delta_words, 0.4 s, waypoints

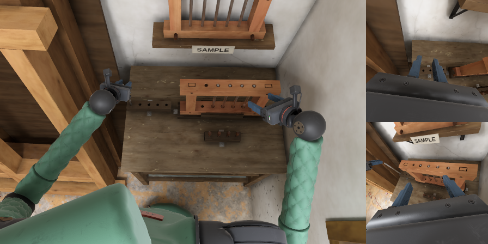R 279 849 402, -43 61 67, 89 15 43, 78. L -239 981 543, 18 67 72, 97 -1 -24, 28. Base. Camera 1271, 0 94 35, 100 0 0

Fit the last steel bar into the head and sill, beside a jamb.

R away 1 L left 22 down 32 away 14 ccw 3 B500500500
